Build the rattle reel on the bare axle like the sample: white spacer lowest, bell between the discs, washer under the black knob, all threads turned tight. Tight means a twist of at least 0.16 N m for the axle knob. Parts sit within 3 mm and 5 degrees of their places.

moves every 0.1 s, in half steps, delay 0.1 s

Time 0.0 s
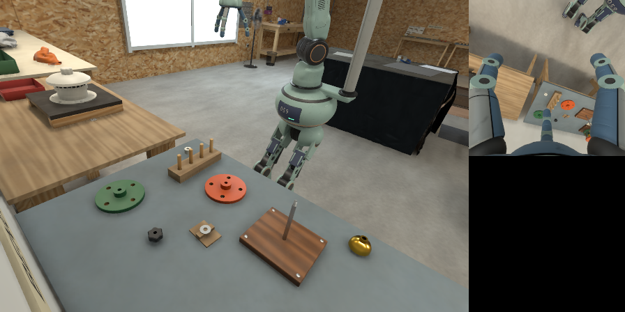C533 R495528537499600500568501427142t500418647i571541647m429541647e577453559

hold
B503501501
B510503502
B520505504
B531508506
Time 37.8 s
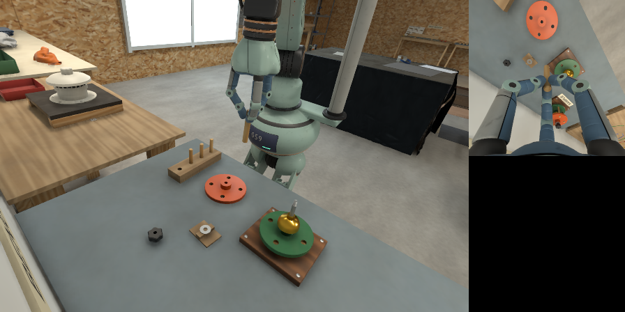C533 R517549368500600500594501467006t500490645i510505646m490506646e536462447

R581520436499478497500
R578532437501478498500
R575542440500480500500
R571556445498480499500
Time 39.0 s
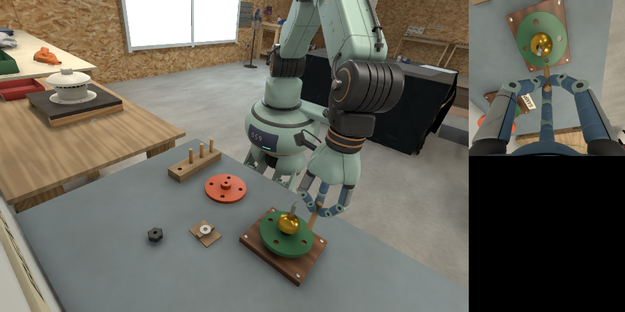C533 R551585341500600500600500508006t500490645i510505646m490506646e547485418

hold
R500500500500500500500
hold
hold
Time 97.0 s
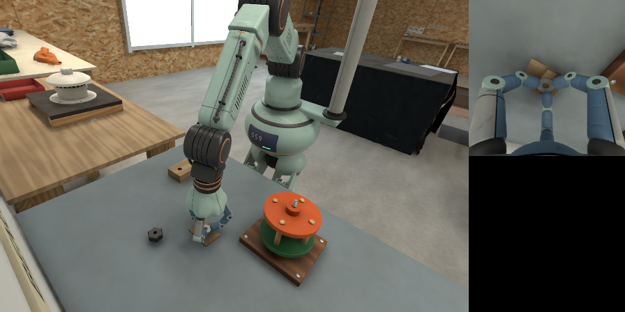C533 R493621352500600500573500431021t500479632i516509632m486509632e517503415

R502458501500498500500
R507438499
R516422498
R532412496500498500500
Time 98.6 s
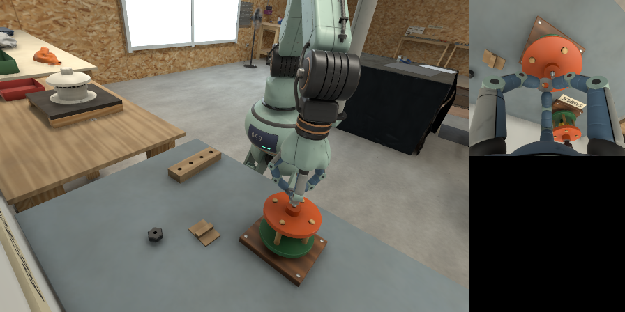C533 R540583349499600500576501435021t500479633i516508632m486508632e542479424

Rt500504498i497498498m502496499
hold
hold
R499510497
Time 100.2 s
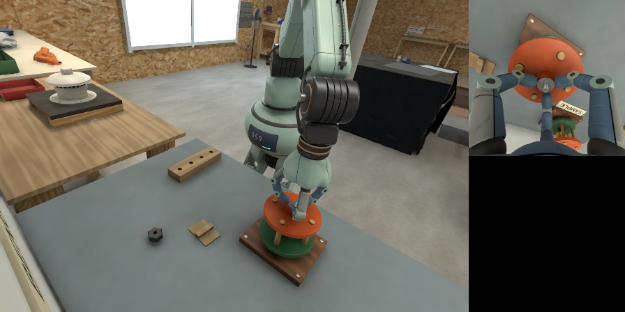C533 R542592348500600500576500435035t500472632i522512632m479512633e542483420

Rm498501500
hold
hold
R500486500t500497500i503502500m498502500
R498468499500498500500
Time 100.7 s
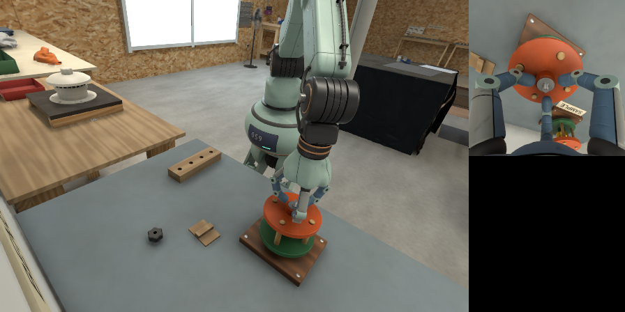C533 R542592348500600500576500435040t500472632i524514633m476514632e542483421

R496442498500490500500
R487424499500482500500
R460424498500476500500
R426442500500474500500
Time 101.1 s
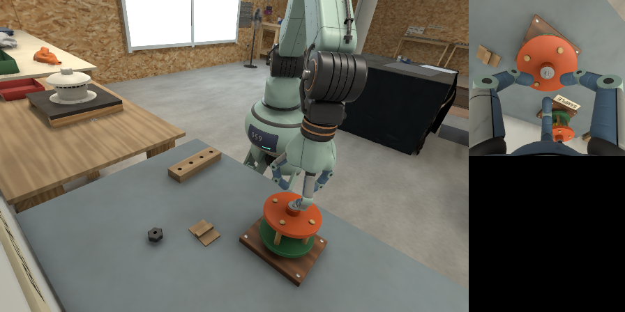C533 R541580348500600500581500441046t500469632i527515633m474516633e542478425

R404468497500472500500
R393490497500470500500
R395510498500468500500
R392518499500468500500
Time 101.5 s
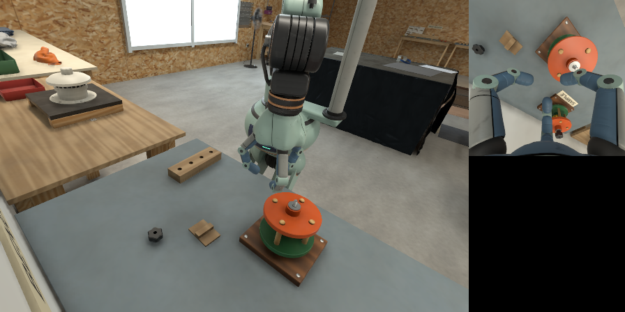C533 R522572348500600500591500459046t500469632i527515633m474516633e535478427

R394528499499468502500
R395536498499466502500
R399542497499466502500
R403546499499468502500
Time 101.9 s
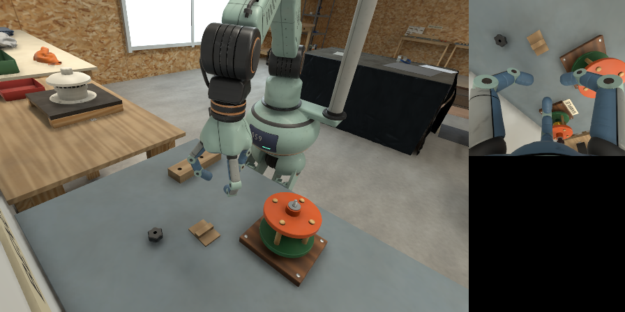C533 R495579347500600500599500487046t500469632i527515633m474516633e521488423

R408552498500468500500
R412558498500468500500
R416568500497470501500
R425574499497472501500
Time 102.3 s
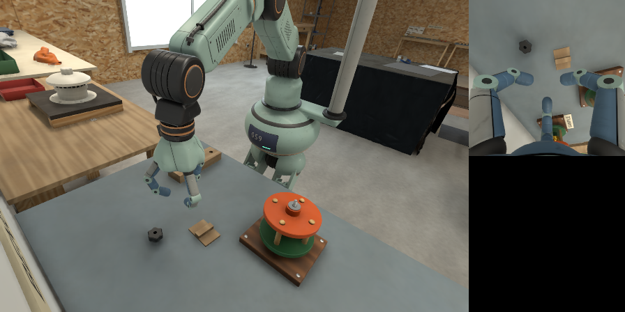C533 R475591347501600501599499512046t500469632i527515633m474516633e510501419

R440580499499472502500
R459576500499474502500
R477558499499478502500
R491538501499484502500
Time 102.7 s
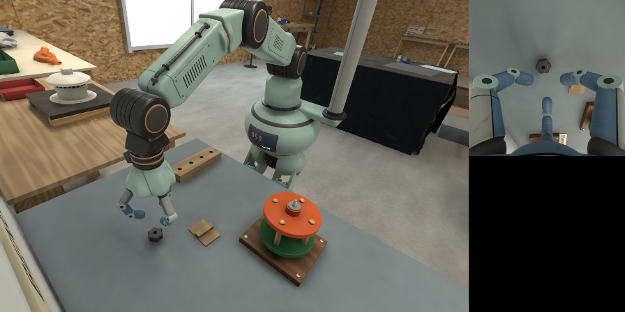C533 R463608347500600501595499532046t500469632i527515633m474516633e504515416

R497518501497492501500
hold
R500500500500500500500
hold
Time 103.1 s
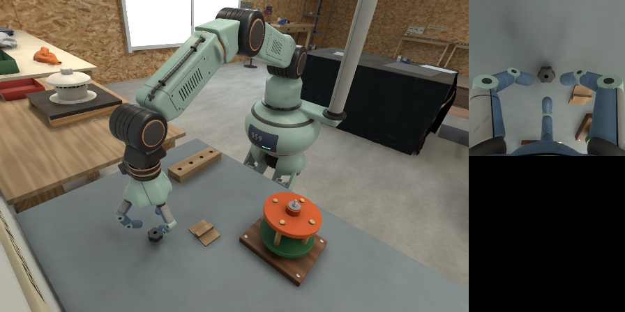C533 R462611347500600500593500537046t500469632i527515633m474516633e504516416

hold
hold
R503510499
R503522499
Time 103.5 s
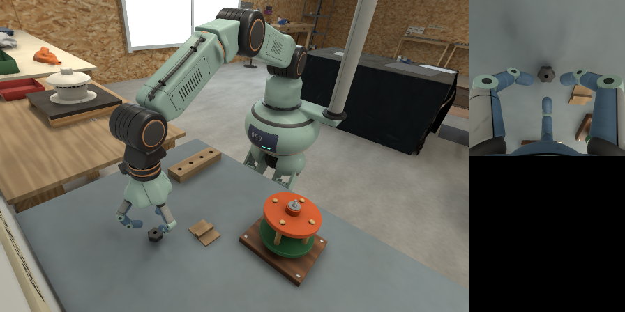C533 R463612347500600500593500537046t500469632i527515633m474516633e504517415

R503536499
R503544499
R501538498
R500528500t500505500i495497500m504497500
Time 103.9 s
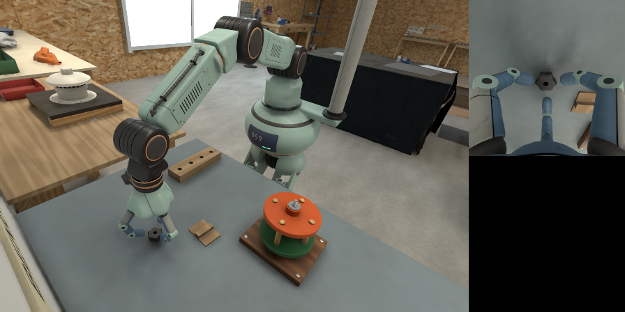C533 R463620346500600500593500537046t500469632i527515633m474516633e503522414

R500516500t500510500
R500508500m504497500
Rt500504500i495497500m504497500
Rt500502500m504498500
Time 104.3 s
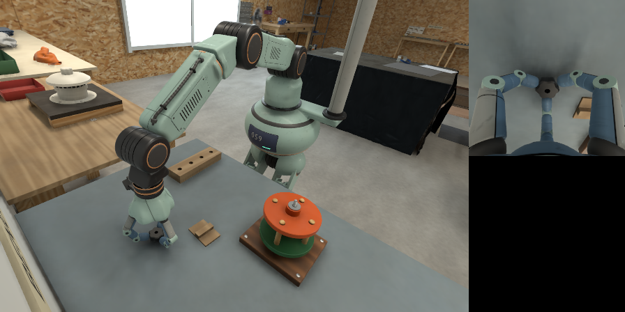C533 R463623346500600500593500537033t500478632i522513633m477513633e503523414

Rt500503498i492496496m507496496
Rt500511492i483490487m517490487
Rt500518487i475486478m525486478
Rt500516490i478488482m522488483
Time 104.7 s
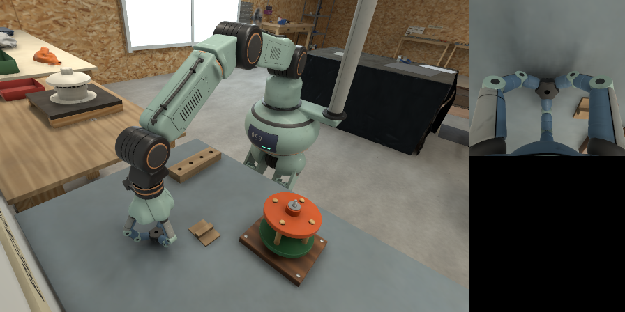C533 R463623346500600500593500537027t500479631i519510631m481511631e503523414

R500498500t500513492i480489486m520489486
R500486500t500512493i482490487m518490488
R500472500t500510494i484491489m516491490
R504448500500492500500t500509495i486492491m514492491
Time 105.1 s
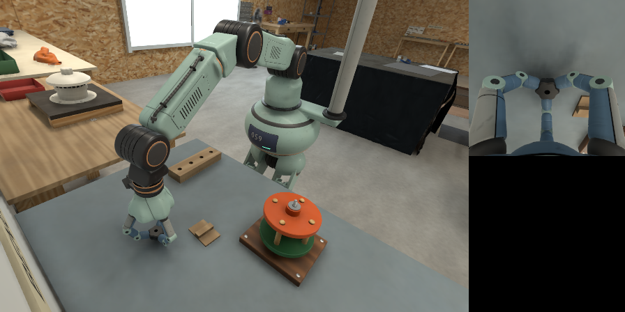C533 R463620346500600500593500537027t500480631i519511631m481511631e503521414

R509424499500484500500t500508495i487493492m513493492
R522410500500478500500t500507496i489494493m511494493
R535408499500476500500t500506496m511494494
R550410499500474500500i490494494m510495494
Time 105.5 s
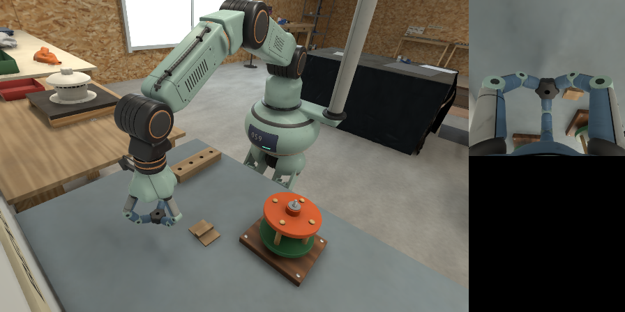C533 R466604346500600499587501549027t500480631i519510631m481511631e505512416

R562420502503474499500m510495495
R575428503503472499500t500506497i490495495
R584438502501470498500
R591450501501470498500
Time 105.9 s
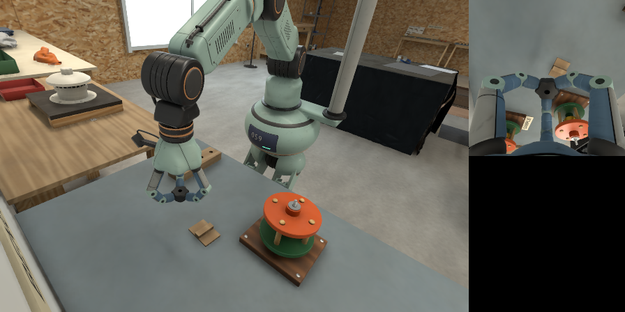C533 R483585347500600500573500568027t500479631i519510632m481511631e517493421

R594458502500470500500
R598468504500470500500
R599474502501470498500
R603478502501470498500t500505497i491495495m509496495
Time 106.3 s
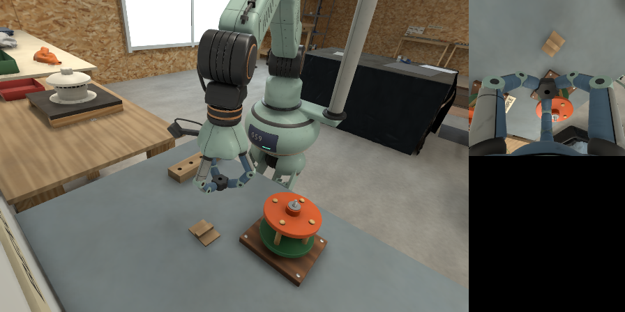C533 R505578348499600500556501583027t500479631i519510632m481511631e527483425

R604484504501472498500
R604490504501472498500
R602496503500472500500
R596502503500474500500
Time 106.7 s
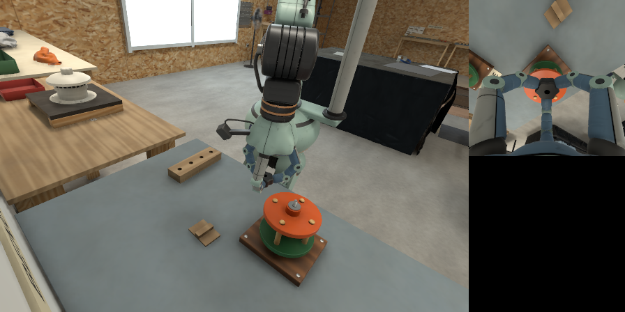C533 R525575348500600500539500592027t500479631i519510632m481511631e535478426

R582506501501478498500
R558508500501482498500
R534508501501486498500
R514506502501492498500
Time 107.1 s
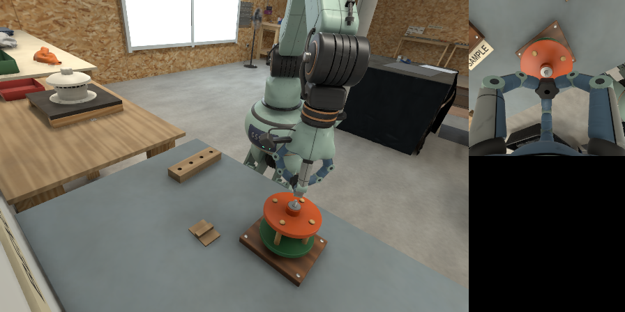C533 R541577349500600500522500597027t500479631i519510632m481511631e543477426

hold
hold
hold
hold
R500512500
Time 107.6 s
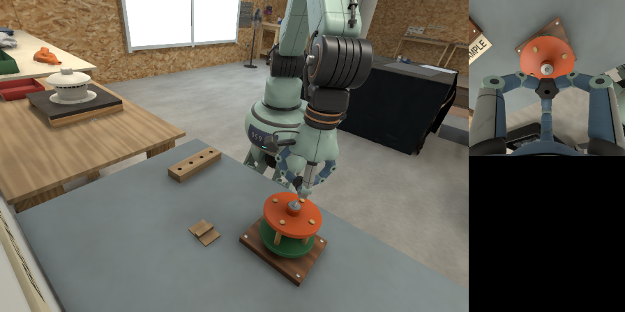C533 R542577349500600500521500598027t500479631i519510632m481511631e543477426

R498526499
R497534501
R499534502
R500526500
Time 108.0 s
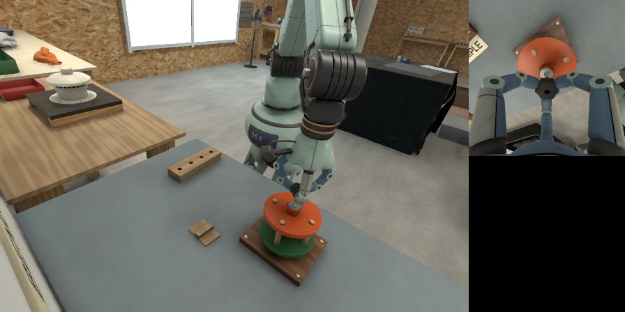C533 R542583349500600501521499598027t500479631i519510632m481511631e542479425

R500522500
R500518500
R500514500
hold
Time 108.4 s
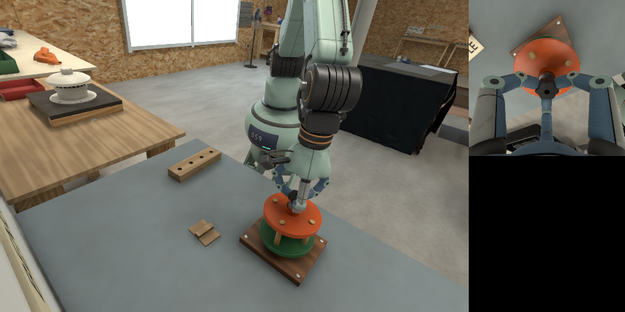C533 R542588349500600500521499598027t500479631i519510632m481511631e542480423

hold
R500502500499546502500t500506497i490494494m510494494
R500502500499592502500
R500502500500610500500
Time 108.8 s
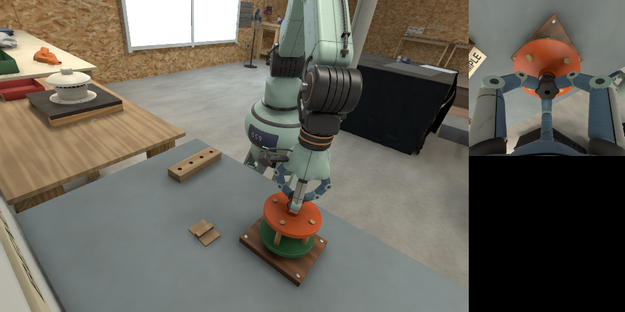C533 R542588349499600500543500590027t500479631i519510631m481511631e542480423

R498502499500612500500
R498502499500610500500
R500502500500610500500
R500502500502610501500
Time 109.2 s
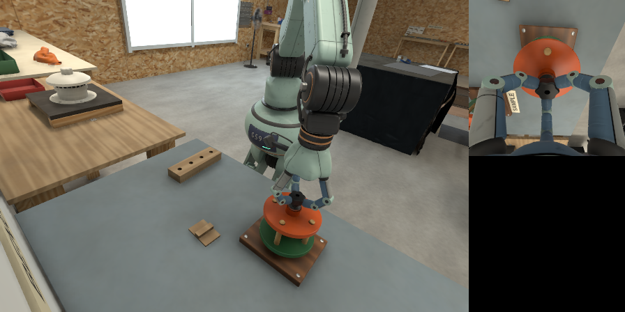C533 R542588349500600499598501518027t500479631i519510631m481511631e542480423

R499502497503610499500
R499502497500612500500
R498502499500612500500
R498502499500610500500t500507496i488495493m509493494
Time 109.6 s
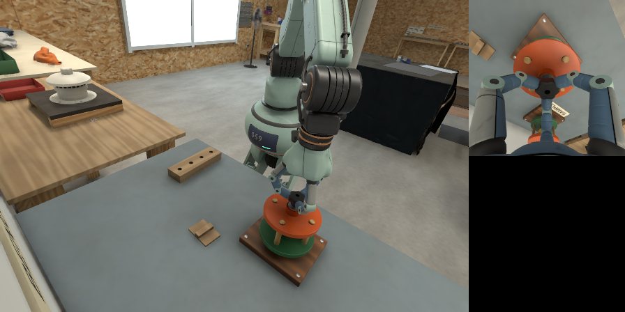C533 R542588349500600500585500447027t500479631i519510631m481511631e542481423

R499502497500608500500
R499502497500608500500
R499502497500612500500
R499502497500610500500
